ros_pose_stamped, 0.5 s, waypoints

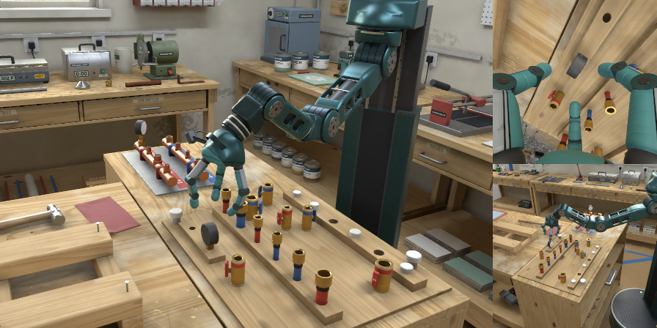R 737 -137 136, 18 -11 -98, -83 51 -21, 72, tips 0 -44 153, 38 22 153, -39 22 152. Base. Camera 1513 369 594, -81 -45 -37, -49 87 3
pose: {position: {x: 0.7368, y: -0.1374, z: 0.1361}, orientation: {x: -0.485, y: 0.868, z: -0.092, w: 0.051}}
gripper: {position: 0.0724}
thumb: {thumb_x: 0.0000, thumb_y: -0.0444, thumb_z: 0.1527}
index: {index_x: 0.0383, index_y: 0.0221, index_z: 0.1525}
middle: {middle_x: -0.0388, middle_y: 0.0224, middle_z: 0.1525}
base: {forward: 0.0000, left: 0.0000, turn_left: 0.000}

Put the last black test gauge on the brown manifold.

pose: {position: {x: 0.7366, y: -0.1366, z: 0.1096}, orientation: {x: -0.485, y: 0.868, z: -0.092, w: 0.052}}
gripper: {position: 0.0722}
thumb: {thumb_x: 0.0000, thumb_y: -0.0439, thumb_z: 0.1527}
index: {index_x: 0.0387, index_y: 0.0221, index_z: 0.1526}
middle: {middle_x: -0.0386, middle_y: 0.0225, middle_z: 0.1525}
